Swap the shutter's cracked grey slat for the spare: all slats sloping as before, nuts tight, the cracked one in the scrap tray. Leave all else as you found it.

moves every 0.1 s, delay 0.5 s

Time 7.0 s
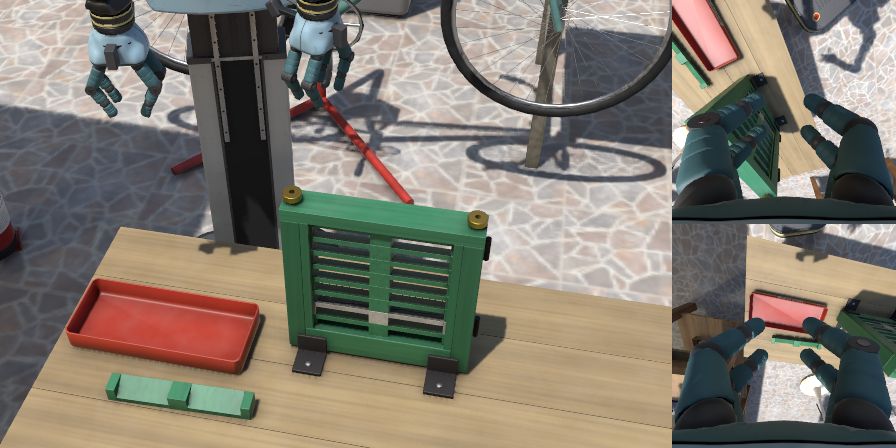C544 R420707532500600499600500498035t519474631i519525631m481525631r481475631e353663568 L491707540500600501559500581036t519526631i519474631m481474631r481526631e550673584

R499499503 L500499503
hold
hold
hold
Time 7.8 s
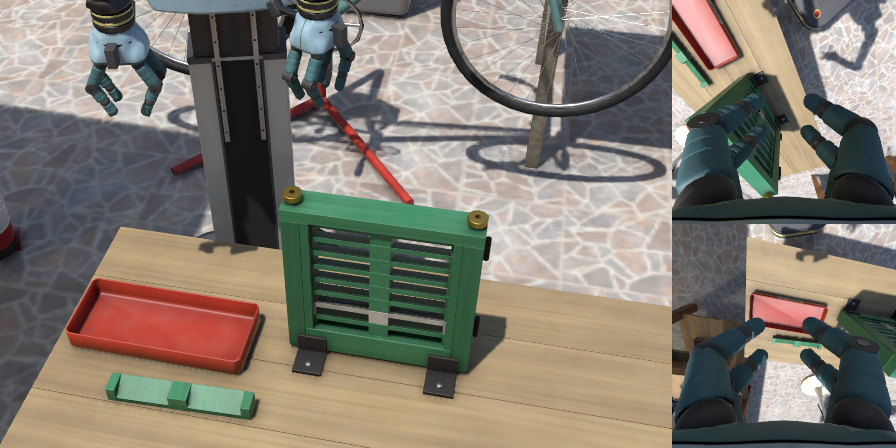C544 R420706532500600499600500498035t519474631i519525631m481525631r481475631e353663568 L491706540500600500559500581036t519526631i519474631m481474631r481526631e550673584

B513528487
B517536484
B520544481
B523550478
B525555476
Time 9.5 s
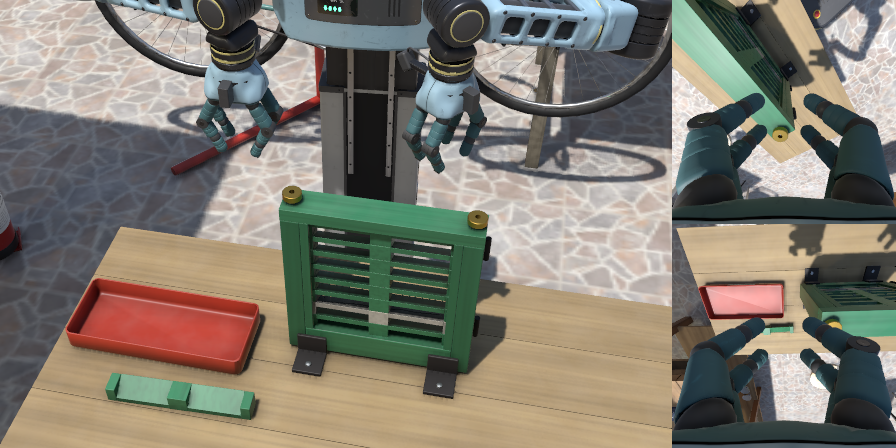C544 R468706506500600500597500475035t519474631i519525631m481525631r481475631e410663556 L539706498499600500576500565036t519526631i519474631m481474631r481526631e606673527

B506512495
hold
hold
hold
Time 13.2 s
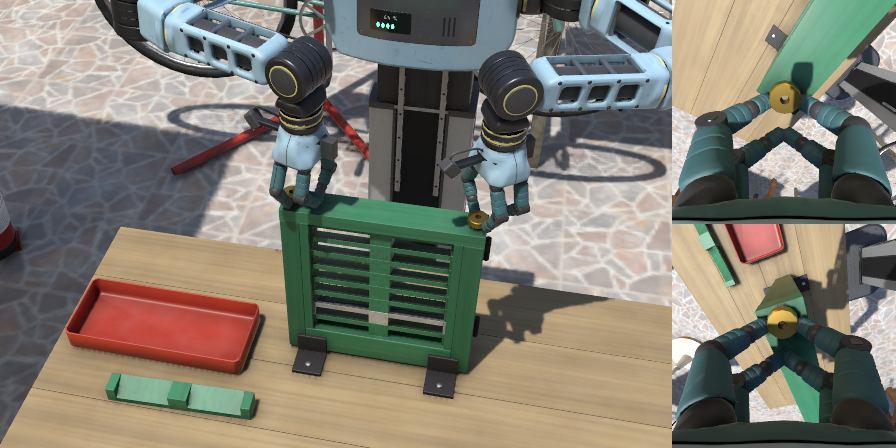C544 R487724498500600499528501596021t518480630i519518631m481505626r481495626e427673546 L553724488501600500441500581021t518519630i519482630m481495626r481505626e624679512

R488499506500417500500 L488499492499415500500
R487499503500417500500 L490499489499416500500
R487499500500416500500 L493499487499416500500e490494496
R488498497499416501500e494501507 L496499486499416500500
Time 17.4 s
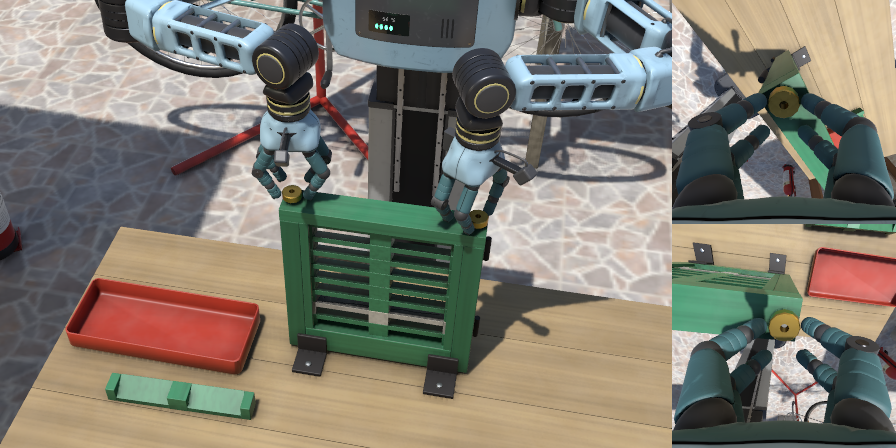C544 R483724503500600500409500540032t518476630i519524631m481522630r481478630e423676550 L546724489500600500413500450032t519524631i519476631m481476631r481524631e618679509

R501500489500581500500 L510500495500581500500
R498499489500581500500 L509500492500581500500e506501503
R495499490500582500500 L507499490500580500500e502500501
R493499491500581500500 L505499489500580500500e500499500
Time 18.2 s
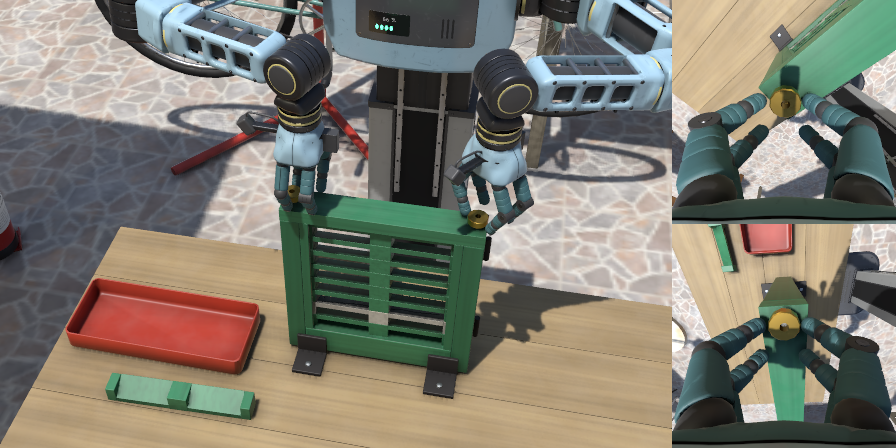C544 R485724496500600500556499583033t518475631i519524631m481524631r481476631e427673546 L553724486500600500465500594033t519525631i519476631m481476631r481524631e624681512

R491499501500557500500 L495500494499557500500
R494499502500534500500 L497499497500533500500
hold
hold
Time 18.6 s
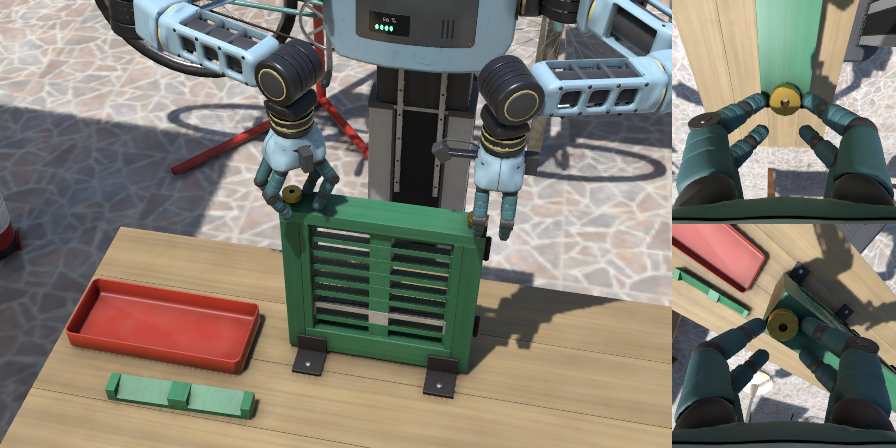C544 R482724495500600500598500522033t518475631i519524631m481524631r481476631e427671547 L553724483500600500539500592033t519525631i519476631m481476631r481524631e623681511

hold
hold
Rt500506499i500495500m500495500r500505500 Lt500495500i500505500m500505500r500495500
R500500501499499500500m500491500r500510500 Lt500490500i500510500
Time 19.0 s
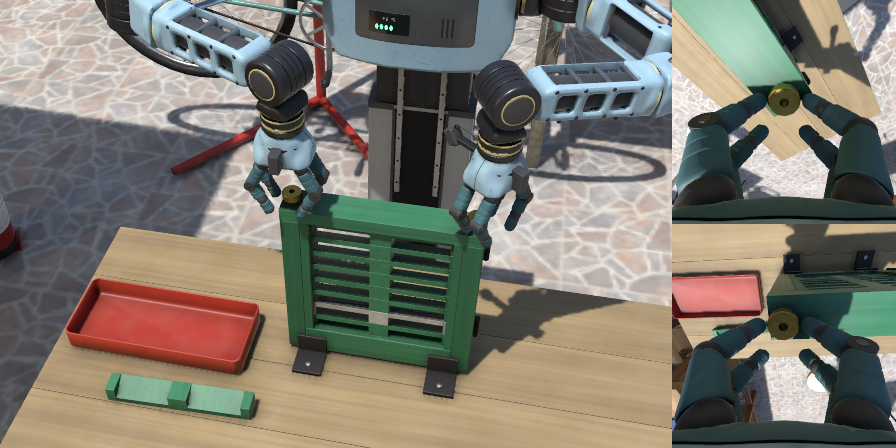C544 R480724494500600500596500473033t518475631i519524631m481524631r481476631e425671548 L551724481500600500577500563033t519525631i519476631m481476631r481524631e621681511

Rt500505500i500495500m500496500r500504500 L500499502500499500500i500504500m500505500r500495500
R501500501500497500500t500499500i500501500m500496500r500504500 L500499502500498500500t500501500i500499500m500505500r500495500
R502500501500494500500t500502499i500496499r500503499 L500500502500495500500m500505500r500495500
R502500501500488500500t500508497i500487496m500489496r500511496 L501500502500488500500t500496499i500506499m500503499r500496499
R505500501500468500500t500514495i500479492m500482492r500518492 L503500505500468500500t500489497i500515496m500510496r500489496
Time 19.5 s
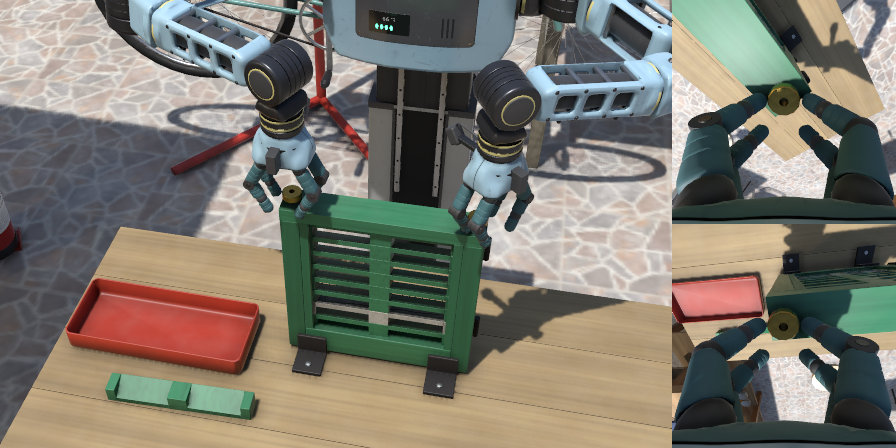C544 R480724495500600500596500472028t518478631i519522631m481522631r481478631e425671548 L551724481500600500578500562028t519522631i519478631m481478631r481522631e621681511

R509499501500447500500t500516494i500477490m500481491r500519491 L505499508500446500500t500483495i500523492m500517492r500482492
R511499503500430500500i500477490m500487494r500513494 L505499511500430500500t500482493i500524490m500518491r500482491
R512499505500422500500r500509496 L503499513500421500500m500512494r500489494
R511499508500418500500 L500499514500418500500m500509496e505497503
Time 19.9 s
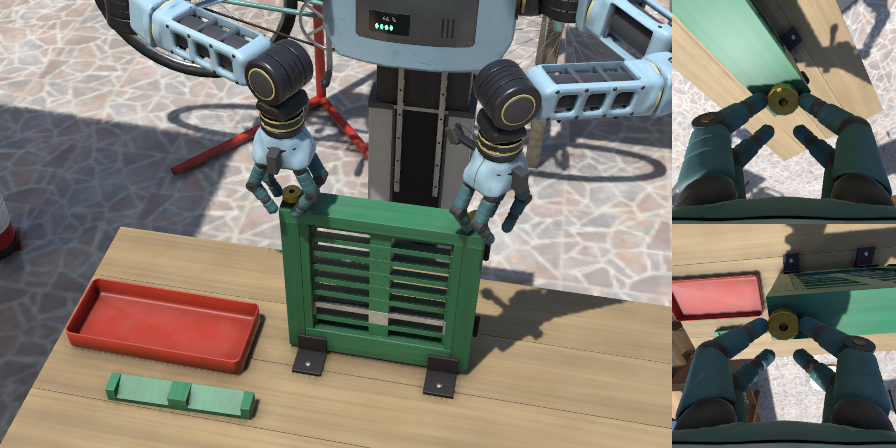C544 R480724494500600500597500476026t518478631i519521631m481517631r481484630e426671548 L551724481500600500576500565028t519522631i519477631m481483631r481516631e621681511

R510499510500417500500i500477491 L498499514500417500500t500483494r500492496
R507499512500417500500 L495499513500417500500
R505499513500417500500e497503502 L492499511500417500500
R502499514500417500500e496500504 L490499509500416500500
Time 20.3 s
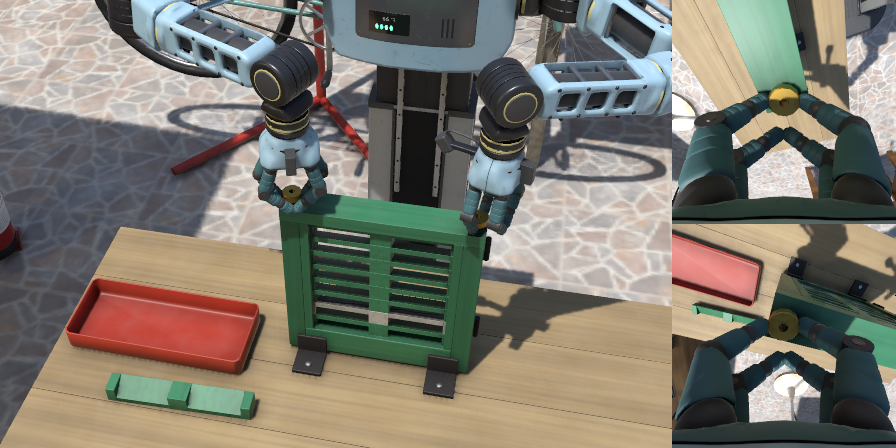C544 R483724495500600500596500529023t518480630i519519631m481506626r481495626e427672547 L553724483500600500531500595023t519520631i519480631m481494626r481505627e623681512

R499499514500417500500 L489499507500416500500
R496499513500417500500 L488499504500416500500
R493499512500417500500 L487499501500417500500
R491499510500417500500 L487499498500417500500
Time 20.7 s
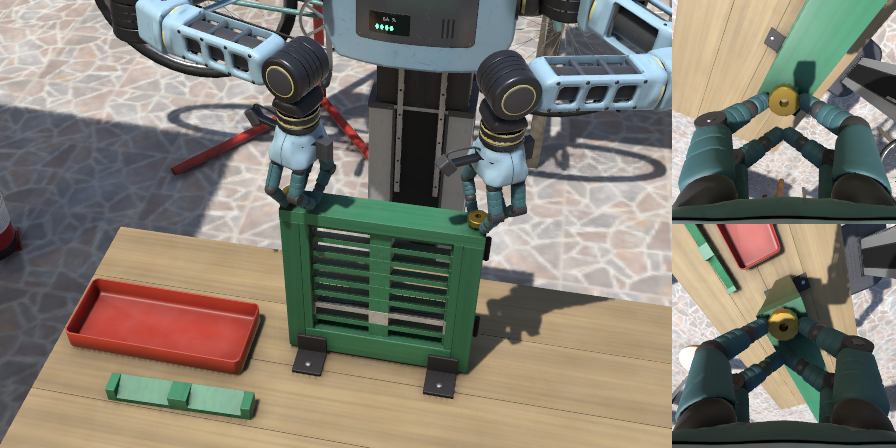C544 R486724497500600500538500593023t518480630i519519631m481506627r481494627e427674546 L552724488500600500446500584023t519519631i519480631m481494627r481505627e623680512

R489499508500417500500 L488499496499416500500e489494495
R488499505500417500500 L490499493499416500500
R487499503500417500500 L492499491500416500500
R488499500500417500500 L494500489500417500500
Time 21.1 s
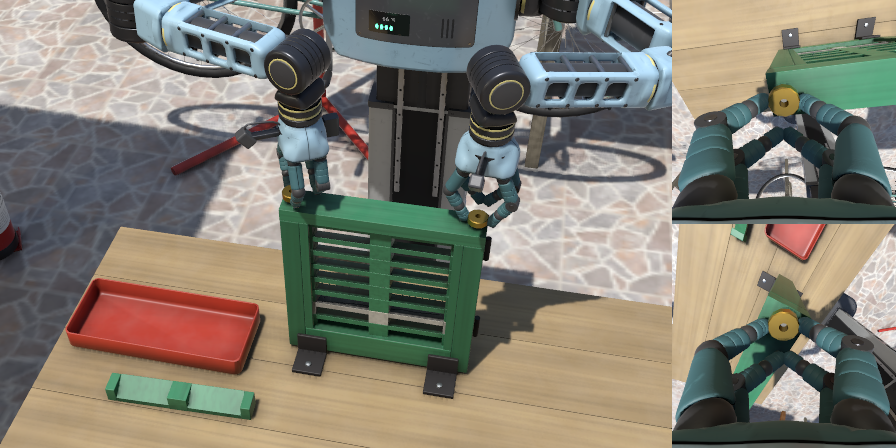C544 R485724501500600500452500587023t518480630i519520631m481506627r481494627e425674548 L549724490500600501401500511023t518519631i519480631m481494627r481505627e621680510

R488499497500417500500e496501505 L497499488500417500500
R489499494500417500500 L500499487500417500500
R491499492500417500500 L503499488500416500500
R493499490499416500500 L506499488500416500500e500497500
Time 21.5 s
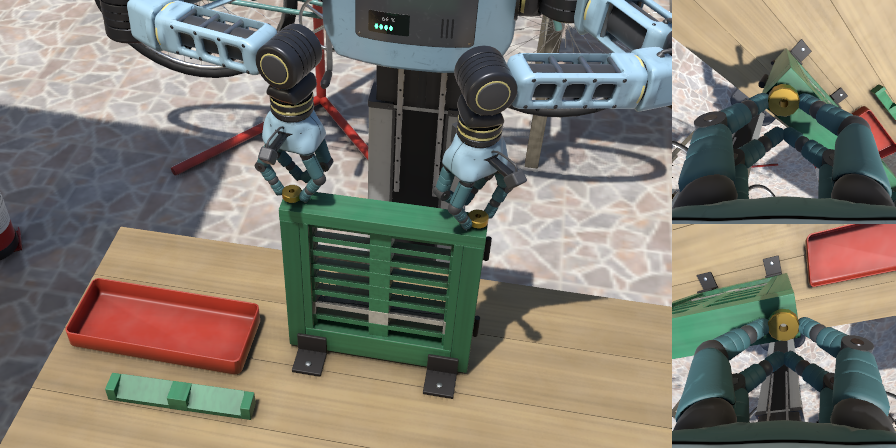C544 R482724504500600500402500517023t518480630i519519631m481506627r481494627e422676551 L545724488500600500429500429023t518519631i519480631m481494627r481505627e618678509

R496499489499416500500 L508499490500417500500e502495501
R499499488499417500500 L510499492500417500500
R501499489500421500500 L511499494500421500500
R502499492500442500500 L509499497500441500500
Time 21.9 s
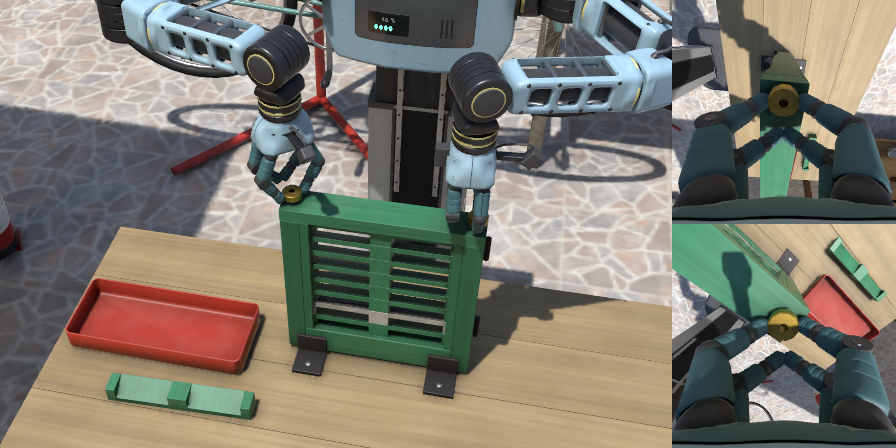C544 R478724503500600501425500434023t518480630i519519631m481506627r481494627e421677552 L543724484500600500510500401023t518519631i519480631m481494627r481505627e616678508

R502499496500465500500
L503499501500485500500
L501499501
hold
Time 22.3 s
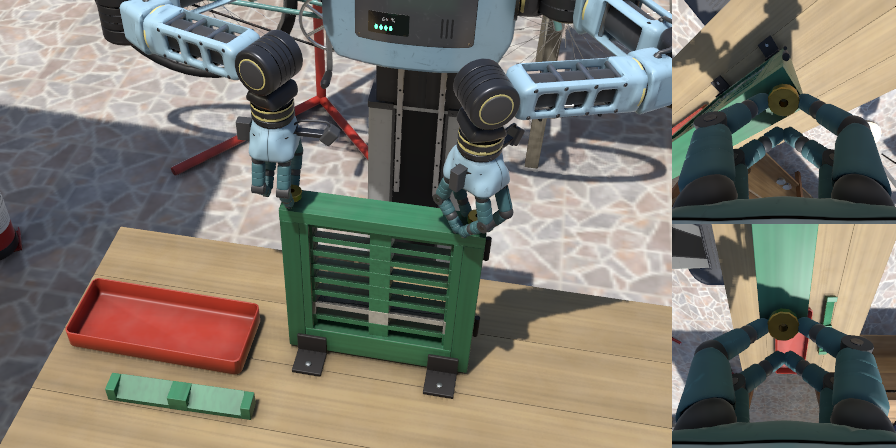C544 R477724498500600500515500401023t518480630i519519631m481506627r481494627e422678551 L546724481500600500589500455023t519519631i519480631m481494627r481505627e617677509

hold
R500499501500501500500t500511497i500482493m500493497r500507497 Lt500488496i499518493m500506497r500494497
R500499502500503500500t500504499i500494498m500498499r500502499 L500499502500503500500t500496499i500506498m500502499r500498499
R499499503500512500500t500499500i500501500m500501500r500499500 L498499502500512500500t500501500i500499500m500499500r500501500
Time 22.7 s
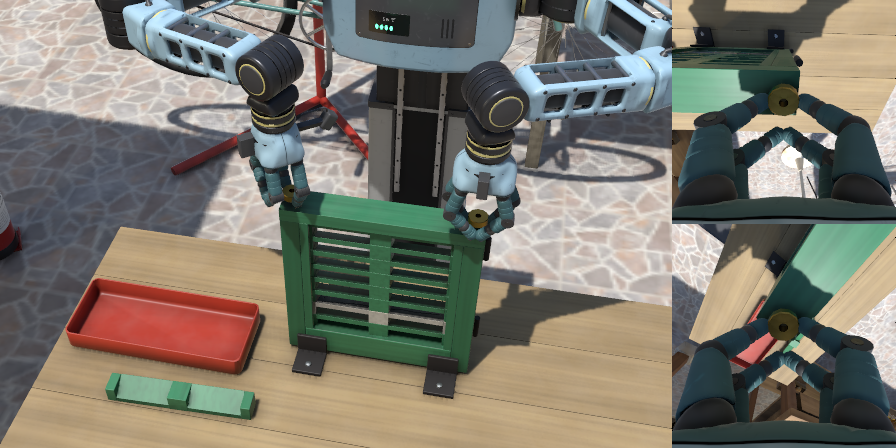C544 R477724497500600500543500410023t518480630i519519631m481506627r481494627e423678550 L548724480500600500599500483023t519519631i519480631m481494627r481505627e618677509

R499499505500525500500t500497500i500503500m500503500r500497500 L496499503500525500500t500503500i500497500m500497500r500503500
R499499509500544500500t500496500i500504500m500504500r500496500 L493500504500544500500t500505500i500496500m500495500r500505500
R500500511500561500500 L491500506500561500500t500506500i500495500m500489503r500512503
R501500513500572500500t500499500m500509502r500491502e496497505 L491500509500572500500t500503500i500499500m500487503r500513503
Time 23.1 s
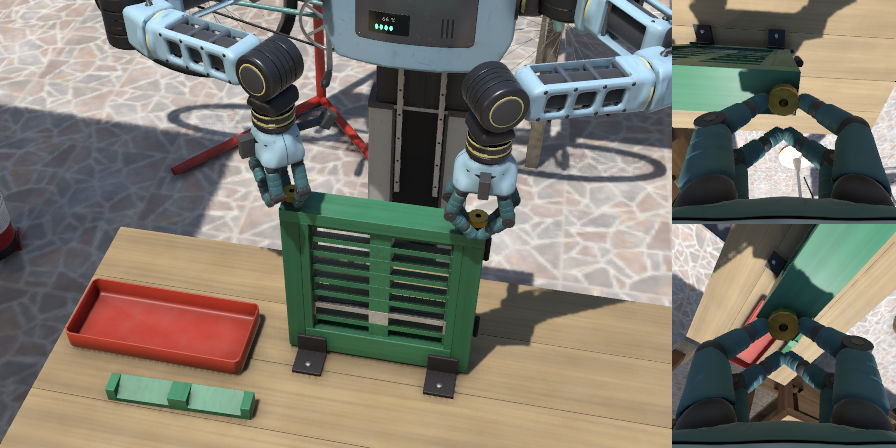C544 R477723497500600500543500410024t518479630i519520631m481506627r481494627e423678550 L548724480500600500599500483024t519519631i519479631m481494627r481506627e618677509

R503500513500578500500t500501500m500511503r500489503e497497504 L493499511499578500500t500500499m500489503r500512503
R506499513500580500500m500511503r500489503e499495502 L495499513499580500500t500499500m500493502
R509499511500581500500m500508502r500492502e500497500 L497499514499581500500t500499500m500496501r500505501
R511499509500581500500t501500500m500505501r500495501e503496497 L500499514500581500500m500497501
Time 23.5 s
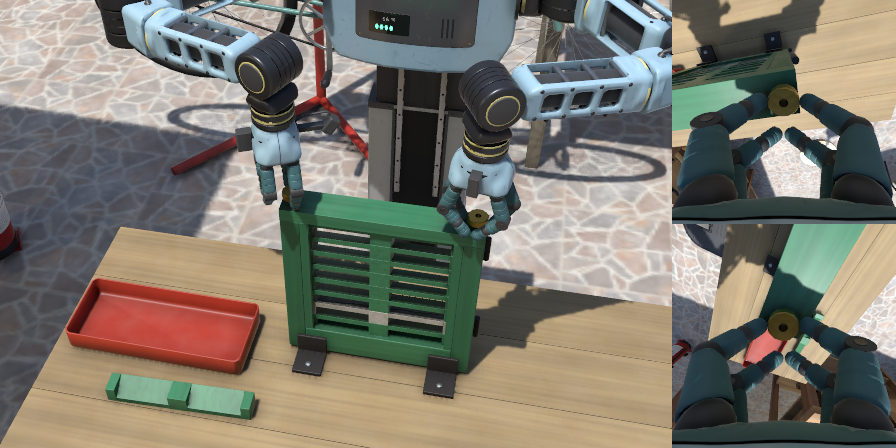C544 R477723499500600500506500400032t518475631i519524631m481510627r481490627e422678551 L546723481500600500585500447034t519525631i519475631m481488627r481511628e617677509

R512500507500581500500m500503501r500497501e505495495 L503500513500581500500
R513500504500581500500r500498501 L506500513500581500500
R513499501500582500500 L508500512500581500500e507502503
R512499498500582500500m500501500 L510500510500581500500e509500504
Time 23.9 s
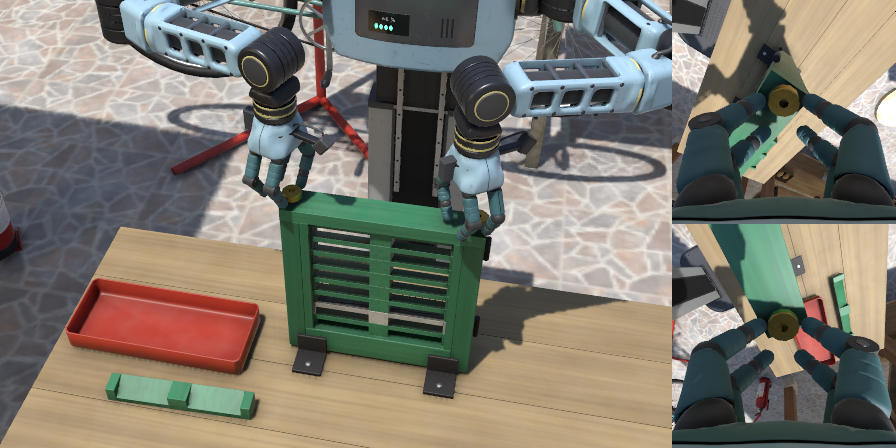C544 R478723503500600500422500437032t518476631i519524631m481522630r481478630e421677552 L544723485500600500506500400034t519525631i519475631m481477631r481523630e616678508

R512499496500582500500 L511499507500581500500
R510500494500581500500 L512499505500581500500
R509500492500581500500 L513499502500581500500
R506500490500581500500 L513500499499581500500
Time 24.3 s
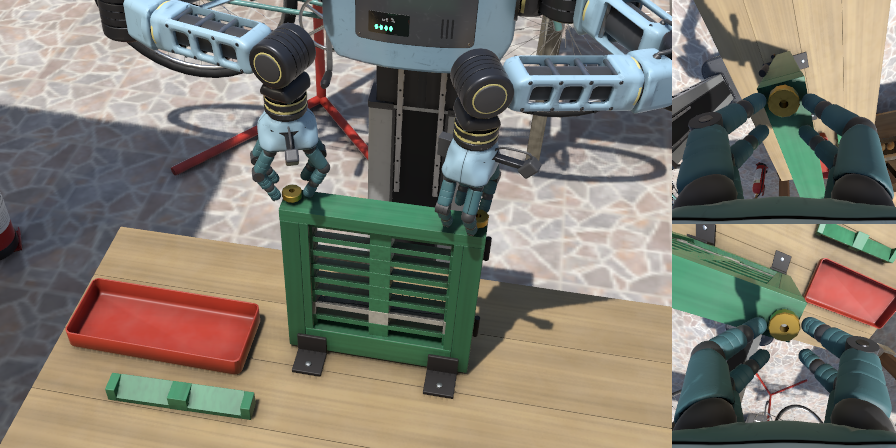C544 R482724504500600500400500508032t519476631i519524631m481524631r481476631e422675551 L545723488500600500436500423033t519525631i519475631m481476631r481524631e618679509

R504500489500581500500 L512500497499581500500
R501499489500581500500 L511500495500581500500
R498499489499581500500 L509499493500581500500e503500502
R495499490499582500500e503494498 L507499490500582500500e502499502
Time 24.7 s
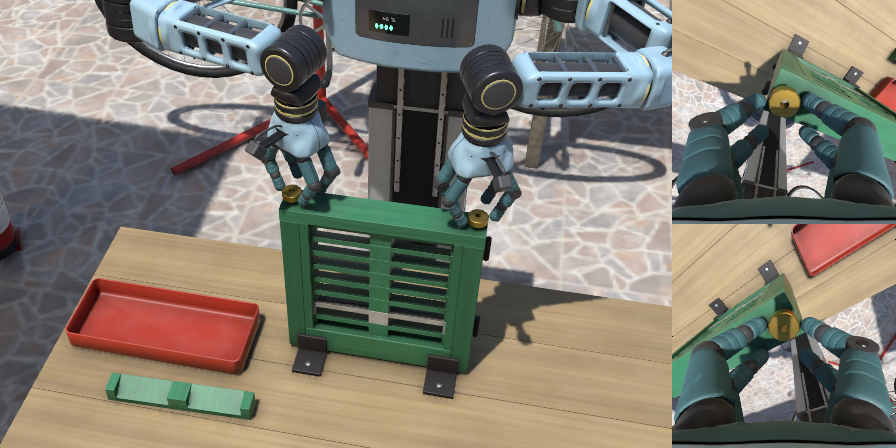C544 R485723502500600500443500582032t519476631i519524631m481524631r481476631e425674548 L548723489500600500400500500033t519525631i519475631m481476631r481524631e621679511

R492499491499582500500e502495499 L504499489500582500500
R490499493500581500500e500494501 L501499489500582500500
R489500495500581500500e499495502 L499500489499581500500
R488500497500581500500 L496500489499581500500
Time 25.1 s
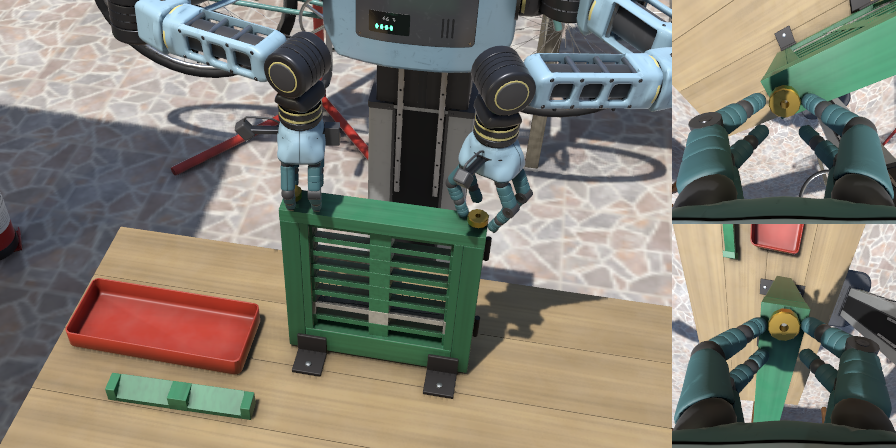C544 R486723498500600500526500597032t519476631i519524631m481524631r481476631e427674546 L552724488500600500435500576033t519525631i519475631m481476631r481524631e623681512

R488500499500577500500 L495500490499577500500
R491499501500557500500 L495499494500557500500
R494499502500534500500 L497499497500534500500
hold
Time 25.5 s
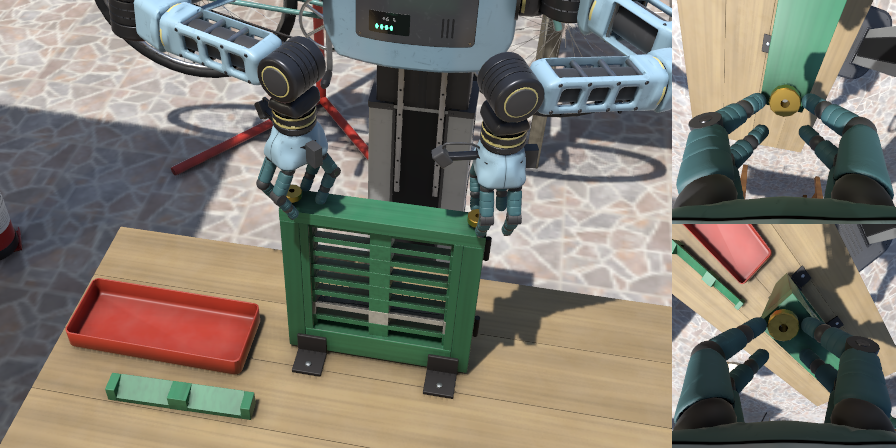C544 R483723495500600500591500542032t519476631i519524631m481524631r481476631e427672547 L553723484500600500517500598033t519525631i519475631m481476631r481524631e623680512

hold
hold
hold
R501500501t500505500i500494500m500495500r500505500 Lt500494500i500506500m500505500r500495500
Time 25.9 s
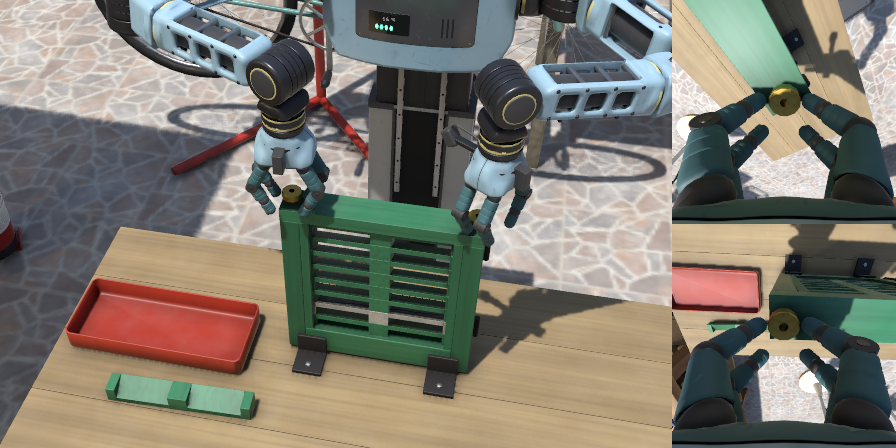C544 R480723494500600500597500476032t519476631i519524631m481524631r481476631e425671548 L551723481500600500575500566033t519525631i519475631m481476631r481524631e621681511

R501500501500499500500t500509500i500490500m500490500 L500499502499499500500t500490500r500490500
R501500501500498500500t500504500i500495500m500496500r500505500 Lt500495500i500506500m500505500r500496500
R501500501500497500500t500498500i500501500m500495500r500505500 L500499501500497500500t500501500i500501500m500505500r500496501
R501500501500495500500m500497500r500505500 L500500501500495500500m500505500r500497500
R502500501500488500500t500507498i500490497m500493498r500507498 L501500502500488500500t500494498i500508497m500505498r500495498
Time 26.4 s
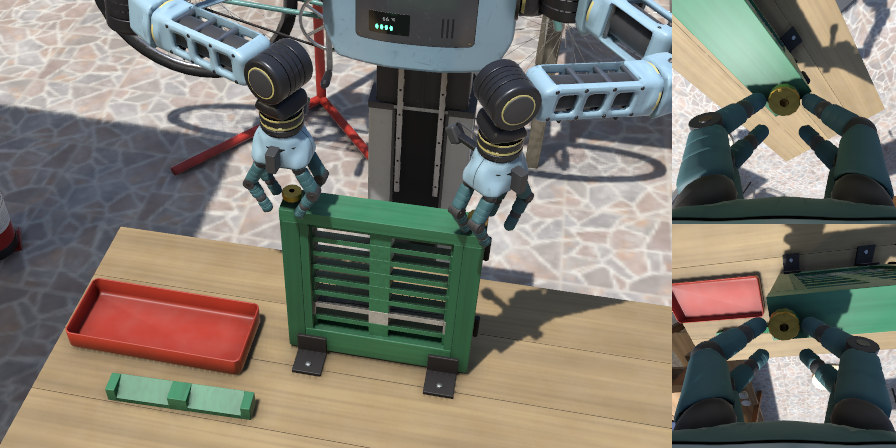C544 R480723495500600500596500471032t519476631i519524631m481524631r481476631e425671548 L551723481500600500578500562033t519524631i519475631m481476631r481524631e621681511

R505499501500468500500t500513496i500481493m500485494r500514494 L503500506500468500500t500487496i500516494m500512495r500488495
R509499502499446500500t500517494i500474489m500480490r500519490 L505499509500446500500t500482493i500523490m500518491r500481491
R511499503500430500500m500485492r500515492 L505499512500430500500t500482493i500524490m500516492r500483492
R512499505500422500500m500490496r500510496 L503499513500422500500t500483494m500510495r500490495
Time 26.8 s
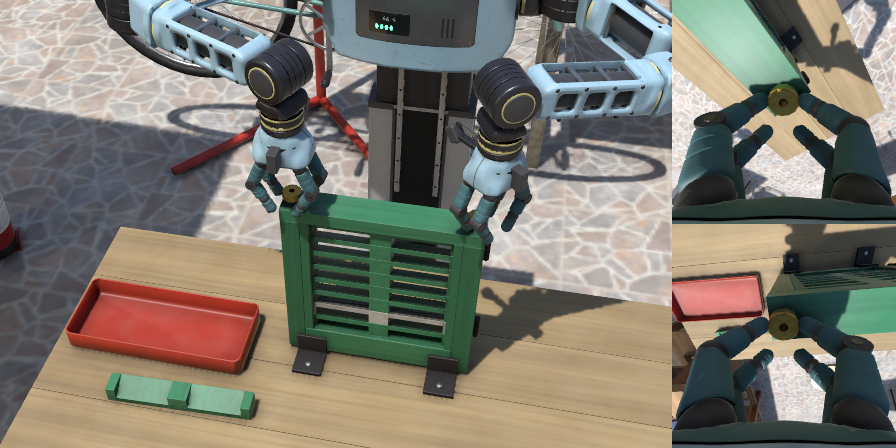C544 R480723495500600500596500473028t519478631i519522632m481517631r481482631e425671548 L551723481500600500577500563027t519522632i519478632m481482631r481518631e621681511

R511499508500419500500i500476490m500491496r500509496e504502496 L501499514500418500500e505497501
R510499510500417500500e502501498 L498499514500417500500e502496500
R507499512500417499500 L495499513500417500500e500495500
R505499513500417500500 L492499512500417500500
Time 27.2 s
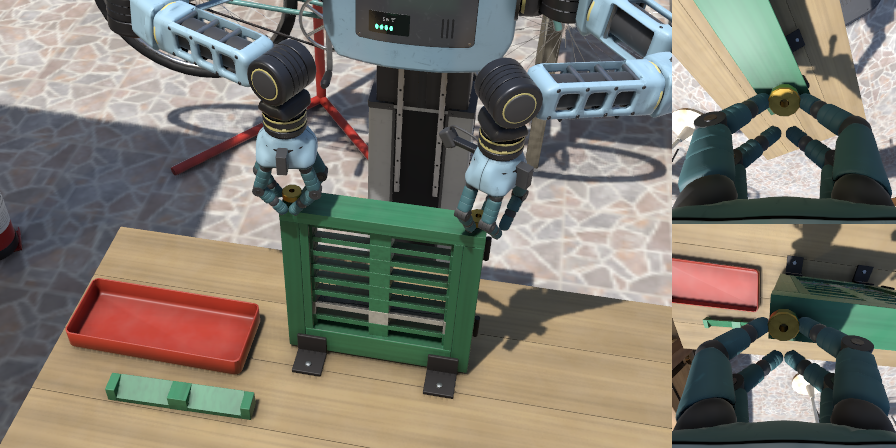C544 R482724494500600500600500509023t519480630i519519631m481505626r481494627e426672547 L552724483500600500550500587023t518520631i519480631m481494626r481506626e623681511

R502499514500417500500 L490499510500416500500
R499499514500417500500 L489499508500416500500
R496499513500417500500 L488499505500416501500
R493499512500417500500 L487499502500417501500
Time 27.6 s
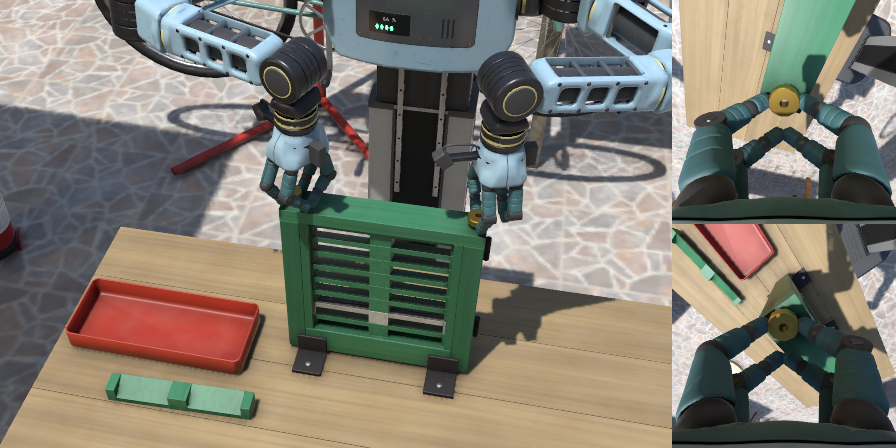C544 R485724496500600500557500582023t519480630i519519631m481505627r481494627e427673546 L553724487500600500466500594023t518520631i519480631m481494626r481505626e624680512

R491499510500417500500e492503508 L487499499500417500500
R489499508500417500500e491503509 L488499496500417500500
R488499506500417500500e493501508 L489499493500416500500
R487499503500417500500 L491499491500416500500
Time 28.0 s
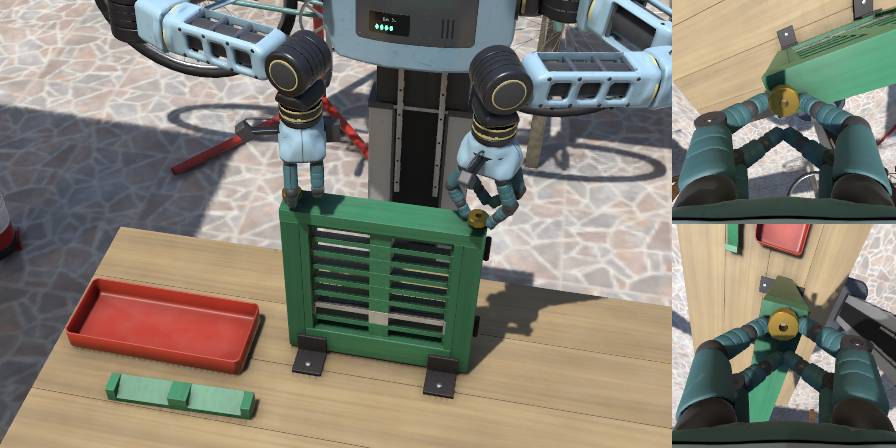C544 R486723500500600500472500596023t519480630i519519631m481505627r481494627e425675548 L550723489501600500405500533023t518519631i519480631m481494626r481505626e622680511

R488499500500416500500 L494499490500417500500
R488499497500416500500 L497499489500417500500e494494498
R489499495500417500500 L500499488500417500500e497495499
R491499492499417500500 L502499488500417500500
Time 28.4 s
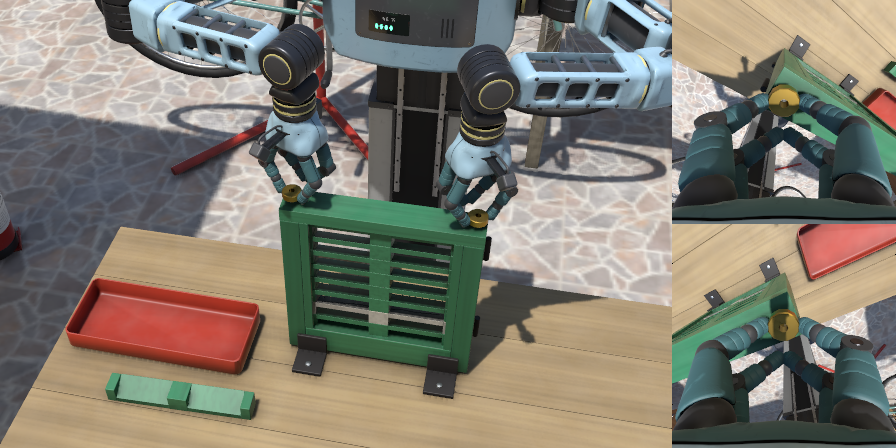C544 R483723503500600500408500539023t519480630i519519631m481505627r481494627e423676550 L546723489500600500415500447023t518519631i519480631m481494626r481505626e618679509

R493499490499417500500 L505499489500417500500
R496499489499417500500 L508499490500417500500
R499499488500417500500 L510499492500417500500
R501499489500421500500e507499492 L511499495500421500500
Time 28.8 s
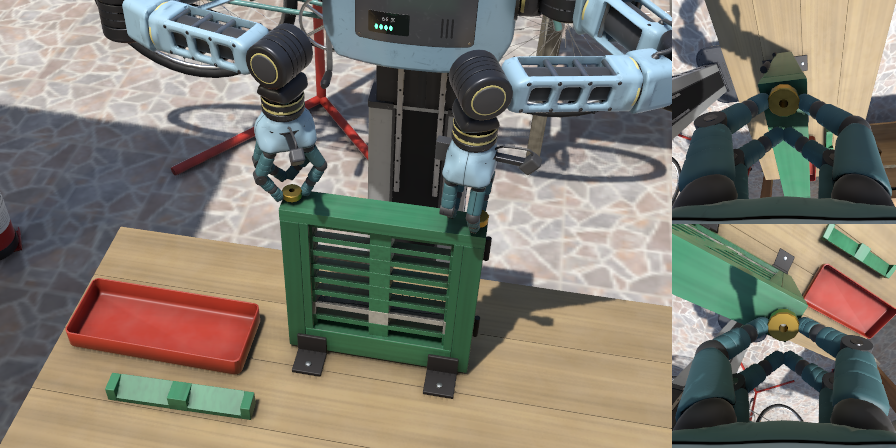C544 R479723503500600501412500452023t519480630i519519631m481505627r481494627e421677552 L543723485500600501488501401023t518519631i519480631m481494626r481505626e616678508

R502499492500441500500 L509499497500441500500
R502499496499465500500 L505499499500465500500
L502499501
hold
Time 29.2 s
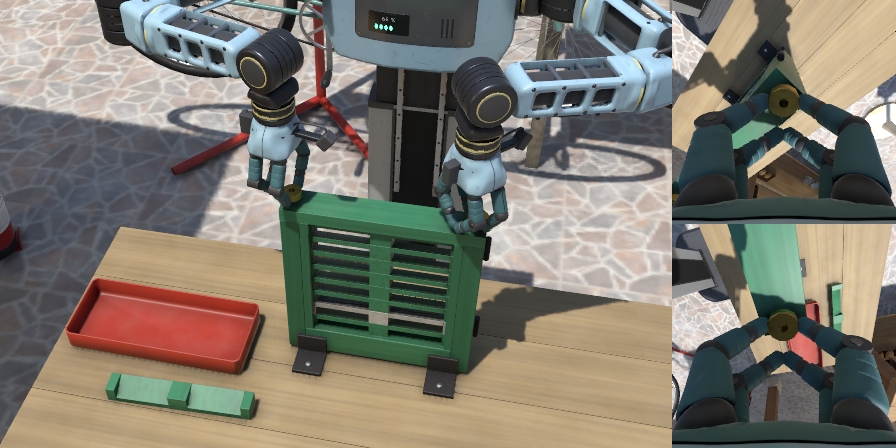C544 R477723499500600500493500400023t519480630i519519631m481505627r481494627e421678552 L545723481500600500577501437023t518519631i519480631m481494626r481505626e617677509

R500499501
L500499501
hold
Rt499512496i500482493m500493496r500507496 Lt500488496i499519493m500506497r500494497
